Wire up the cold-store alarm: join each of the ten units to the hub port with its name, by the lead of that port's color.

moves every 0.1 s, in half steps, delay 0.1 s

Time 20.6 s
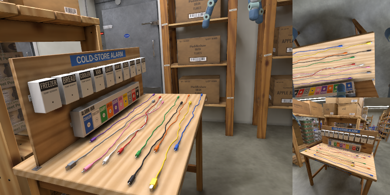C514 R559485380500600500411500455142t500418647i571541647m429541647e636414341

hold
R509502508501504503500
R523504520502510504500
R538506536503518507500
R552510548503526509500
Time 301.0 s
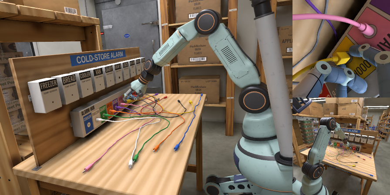C514 R467572523439576523427435521034t500528602i520511647m480511647e569478471

R528502492492506495500t500501500
R526502493492506495500
R516502495t500501502
R506502498t500500501
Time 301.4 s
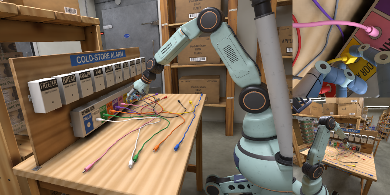C514 R472573521442579521426438527034t500528601i520511646m480512647e571477470

hold
hold
Ri497499501m503498501
Rt500500499i494497498m506497498
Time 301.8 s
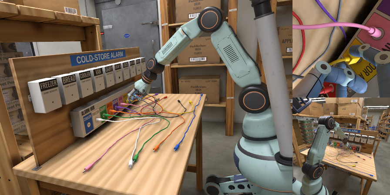C514 R473573521442579521426438527034t500528602i520511646m480512647e572477470

hold
Rt500500501i494497498m506497498
Rt500500501i494497497m505497497
Ri495497497m505497497
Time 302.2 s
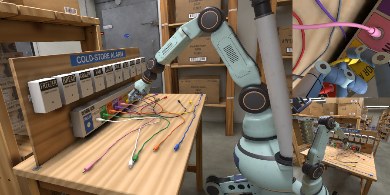C514 R473573521442579521426438527025t500528602i515509645m486509645e572477470

Ri495497497m505497497
Ri495497497m505497497
Rt500500499i495497497m505497497
Ri495497497m505497497
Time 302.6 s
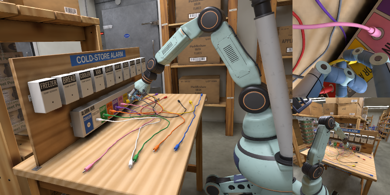C514 R473573521442579521426438527018t500528602i510506642m490506643e572477470

Rt500499500
hold
R500500500t500499499
R489498502
R480498506t500500498
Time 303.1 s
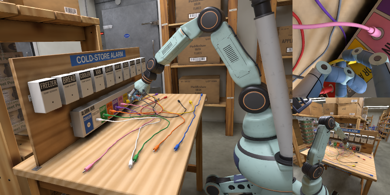C514 R473573521442579521426438527016t500527601i509504642m491504642e572477470

R472498508t500500498i496501499m504501499
R465496512i496503500m504504500
R462494515i499507502m501507502
R459496514
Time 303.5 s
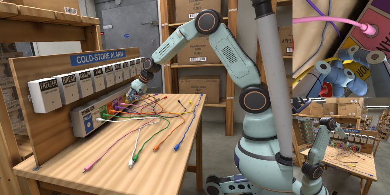C514 R468572523443579521426439527016t500527599i509495639m491495639e569478471

R465498512t500500501
R475502509t500500498
R490504504
R504504500
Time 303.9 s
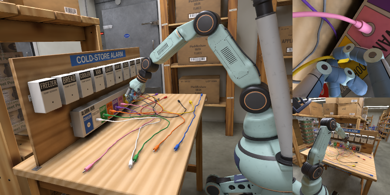C514 R467572523443580521425439527021t500527599i509489636m490489636e567480472

R514504496i500508503m501508503
R517504494i499505502
R511504495
Rt500500502m501499499
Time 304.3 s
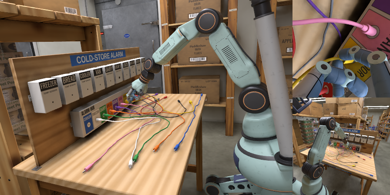C514 R470573522442579521426438527015t500527597i509499640m490499640e569478471

Ri498499499
Rt500500503i498501500m501502501
Rt500500501i499503500m501505501
Rt500500499i499504501m501506502
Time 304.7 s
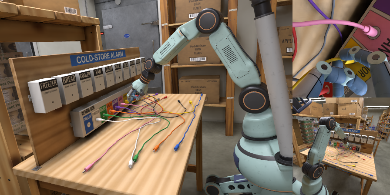C514 R470573522442579521426438527015t500527600i509500641m490499640e570478471

Ri504501500m496501500
Ri505500499m494498499
Rt500499499i506498499m493497499
Ri504503500m496502500
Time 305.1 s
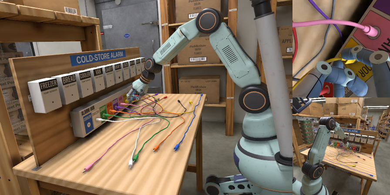C514 R470573522442579521426438527020t500527598i512501640m486500640e570478471

Rt500500501i506508504m495509504
Ri504508504m497509504
Ri502506503m499507503
Rt500501501i501503502m500504502
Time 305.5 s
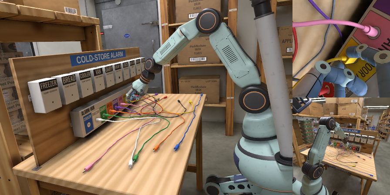C514 R470573522442579521426438527029t500527599i518508644m481507644e570478471

Ri501502502m500503502
Rt500500498m499502502
Rt500499499i501501502
Ri501501501
Rt500499500
R504488500t500501504
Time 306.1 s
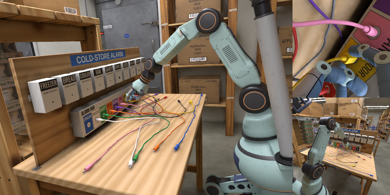C514 R470573522442579521426438527032t500527598i520511646m480511646e570478471

R512470497
R531460500
R551462510t500501501
R566470522500508500500
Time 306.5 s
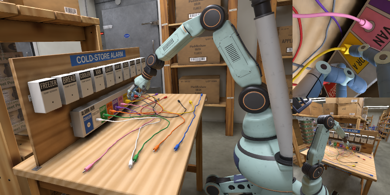C514 R475566522442579521426438527033t500528602i520511646m480511646e574475468

R570484529499520498500
R575494533499530498500
R577498536499534498500
R584498539499534498500
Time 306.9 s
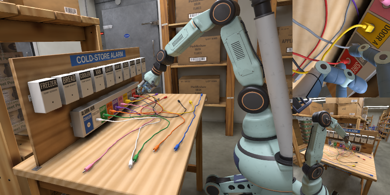C514 R491563528446579530431439539033t500529602i520511646m480511646e583471464

R589500543500534500500
R590502545500532500500
R593504546499532498500
R590502545499530498500
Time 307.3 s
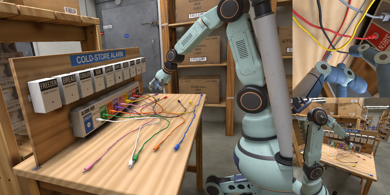C514 R510563538455579541443439555033t500529602i520511646m480511646e590468459

R590504545501530497500
R590504545501530497500
R591506547499530498500
R591506547499528498500
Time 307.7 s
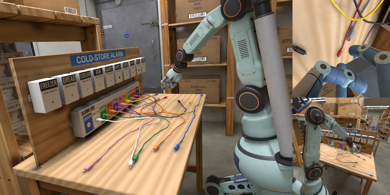C514 R530564548465580550456440567033t500529602i520511646m480511646e593467456

R591506547499528498500
R588506546499530498500
R591508547501532497500
R591508547501532497500
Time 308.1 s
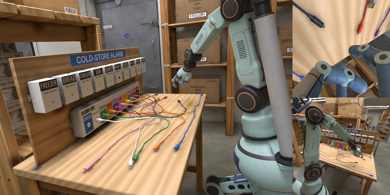C514 R549565557477580555471441575033t500529602i520511646m480511646e593467456

R591510547500532500500
R586512547499534498500
R583512545499534498500
R579512543501536497500
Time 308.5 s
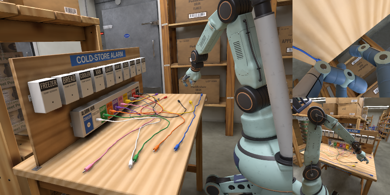C514 R569567567491581558490441580033t500529602i520511646m480511646e591468460

R569512534501536497500
R558512532499534498500
R546512528499532498500
R533512519499530498500
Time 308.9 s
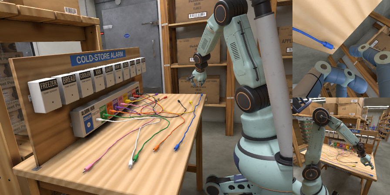C514 R583570575507581558511442581033t500529602i520511646m480511646e590470466

R522510512502528499500
R514508508502524499500
R505506504500518500500
R501504502500512500500
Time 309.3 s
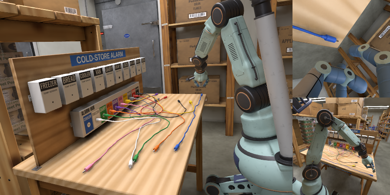C514 R588572577518581556525442577033t500528602i520511646m480511646e588471472

hold
hold
hold
hold
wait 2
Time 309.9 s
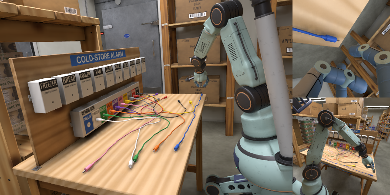C514 R588572577520581555528441576033t500529602i520511646m481511646e588471473

R499500498
hold
hold
hold
R500516500
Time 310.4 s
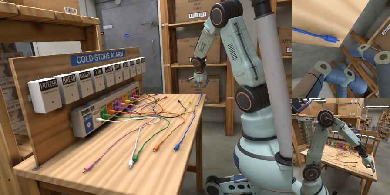C514 R588572577520581555528441576033t500529602i520511646m481511646e588471473

R501532497502500499500
R501542497503502498500
R500546496506502498500
R500544496
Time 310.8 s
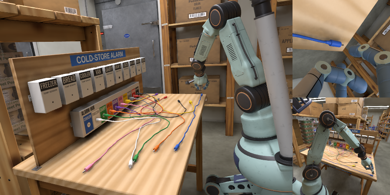C514 R588578577521580556528440575033t500528602i520511646m481511646e587472476

R499540498
R500528500
R500518500
hold
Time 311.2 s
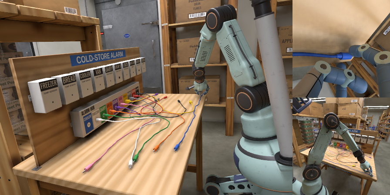C514 R588586576522579557528439574033t500529602i520511646m481511646e585475481

hold
hold
R500502500
Ri494497501m506496501
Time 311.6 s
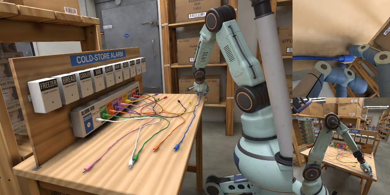C514 R588587576521579557528439574033t500529602i520511646m481511646e584475481

Ri496498499m513492493
Ri491495498m513492493
Ri488492494m509494494
Ri489492494m505497497
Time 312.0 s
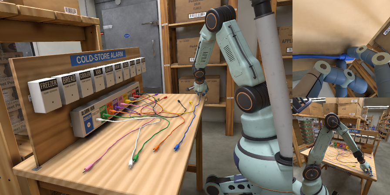C514 R588587576521579558528439574023t500529602i516510646m491505641e584475481

R502502499m505498497
R502502499i492494496m506499497
hold
Rt500499498i493495497
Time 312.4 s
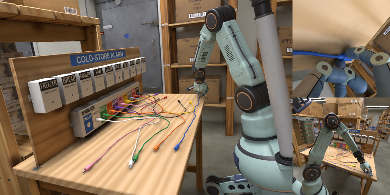C514 R588587576521579558528439574021t500528602i514508645m490503641e584475481

Rt500499497
hold
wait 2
Rt500500501i506503499m494504499
hold
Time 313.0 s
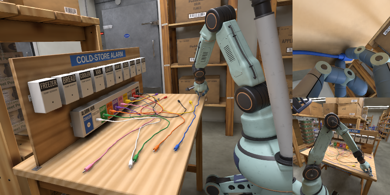C514 R588587576521579558528439574020t500528599i514508646m490503641e584475481

Rt500501502i506503499
Rt500501502i507504501m492505501
Ri503502501m493505504
Rt500499498i500500502m497503504
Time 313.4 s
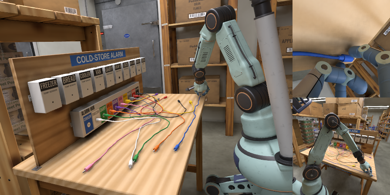C514 R588588576521579557528439574030t500528601i520512645m484507640e584475481

Rm500501503
Rm501500503
Rm500501502
hold
Ri499499500
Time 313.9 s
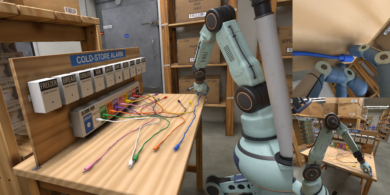C514 R588588576521579557528439574033t500527599i520512647m480511646e584475481

Rt500501501i498498500
Rt500501502
R498498501497508499500t500501502i498498500
R497498499496516500500t500500502
R496500500497514502500i500500499
R497500499497510502500t500500501i501501500
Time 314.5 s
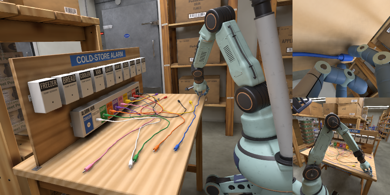C514 R588587576525580555533440573032t500528602i518510647m480512646e584475482

Ri503502500
Ri502501500
hold
hold
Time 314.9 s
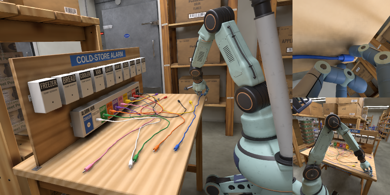C514 R588587576526581552537441572034t500528603i520512646m480512646e584476482

hold
hold
R501498502
hold
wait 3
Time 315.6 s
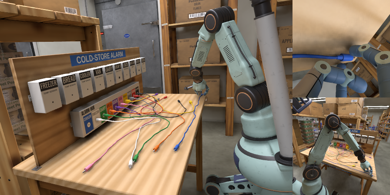C514 R588587576526581552536441572034t500528603i520512646m480512646e584476482

Ri493496501m508495500
Ri487492494m513492494
Ri487492494m513492494
Ri487493493m513493493
Ri487494492m513494492
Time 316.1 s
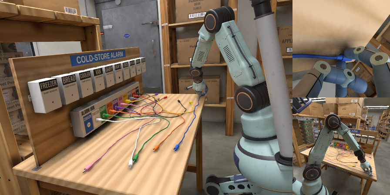C514 R588587576526581552537441572021t500529603i512506644m489505643e584476482

Ri486496492m513495492
Rm513496492
Ri487498493m513498493
hold
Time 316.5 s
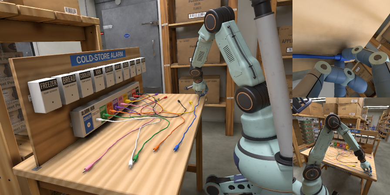C514 R588587576526581552537441572018t500528603i511503642m489503642e584476482

Rt500499498
hold
hold
R483486499500496500500
R467470497500490500500
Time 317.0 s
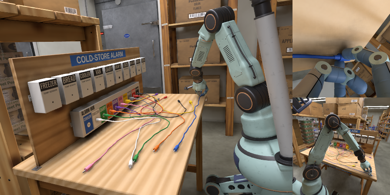C514 R587587576526581552536441572018t500527601i511503642m489503642e584476482

R450458489500480500500
R439454479500472500500
R428454465500468500500
R422456452500466500500
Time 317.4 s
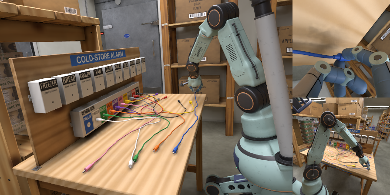C514 R575577573517581556524441577018t500527601i511503642m489503642e585473475

R423464445500468500500
R424468439500470500500
R423474435498472501500
R425478429498472501500
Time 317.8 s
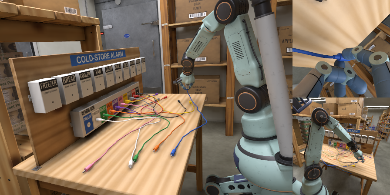C514 R558569560504581559505441580018t500527601i511503642m489503642e589469462

R427480430498472501500
R426482428498474501500
R427486425498474501500
R428488423500474500500
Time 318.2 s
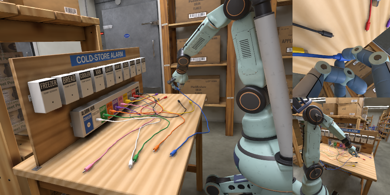C514 R542565545492581558489441580018t500527601i511503642m489503642e595467455

R430490423500476500500
R430492423498476501500
R429492422498476501500
R430492419497476499500
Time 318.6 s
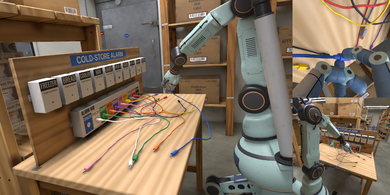C514 R526563528482581556474441576018t500527601i511503642m489503642e599466453

R431494421497476499500
R432498422498478501500
R431498421498478501500
R433498420498476501500
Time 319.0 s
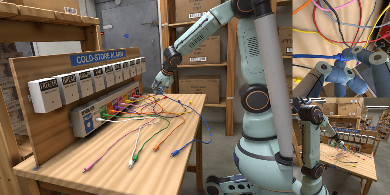C514 R511561510473581552461441571018t500527601i511503642m489503642e600466455

R433498420498476501500
R433500420498476501500
R432500418498476501500
R433502420500474500500
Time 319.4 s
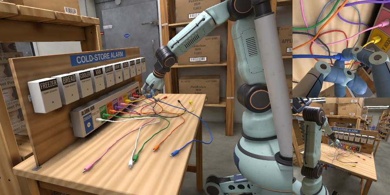C514 R496561492464581546450442564018t500527601i511503642m489503642e595467457

R435502420500474500500
R434502418498474501500
R434504421498474501500
R434506421498472501500
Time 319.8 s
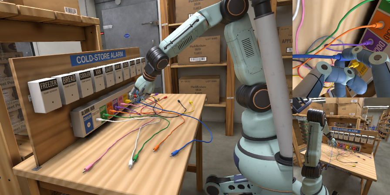C514 R481561474456581539438442553018t500527601i511503642m489503642e586469457

R433506420498470501500
R435506423498470501500
R434508426498466501500
R435508427498466501500
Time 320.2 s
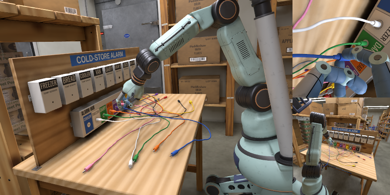C514 R467563457449582527428442538018t500527601i511503642m489503642e576472455

R439508437500478500500
R443510446
R453512463
R467510481
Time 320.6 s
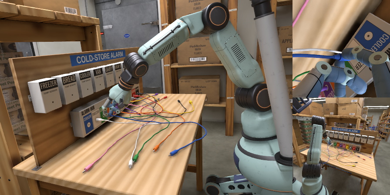C514 R453565443446582521423442528018t500527601i511503642m489503642e565478451

R483506492
hold
R500500500
hold
R498500501
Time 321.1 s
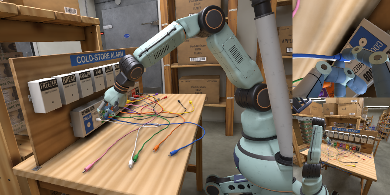C514 R450566442446582521424442529018t500527601i511503642m489503642e561480450

R491506496
R482516490500498500500
R474522485
R470522483500498500500
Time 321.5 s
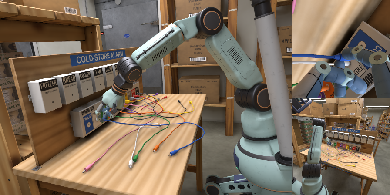C514 R447568440446582520423442528018t500527601i511503642m489503642e559482449

R471520488499496498500
R475514494
R481504500
R488500503
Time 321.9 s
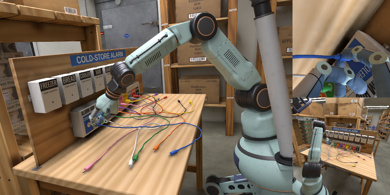C514 R442572438446582519422443527018t500527601i511503642m489503642e553486447

R489500505
R489500505
R489500505
R490500504
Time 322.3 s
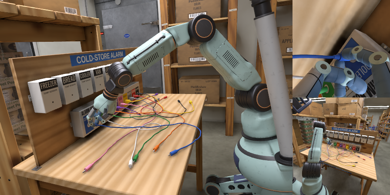C514 R439572439446582519422443527018t500527601i511503642m489503642e551487447

R492500503
hold
hold
hold
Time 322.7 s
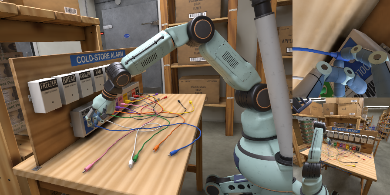C514 R438572439446582519422443527017t500527601i512502642m489501642e550488447

hold
R498498501
R498496501
R497496499
R496500498
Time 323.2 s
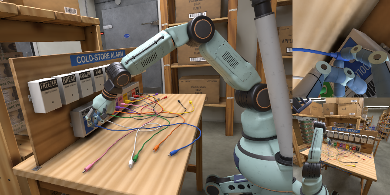C514 R438572439446582519422443527017t500527601i512501642m489501642e550488447

R497502499
R499502503
R500500504
R498498504
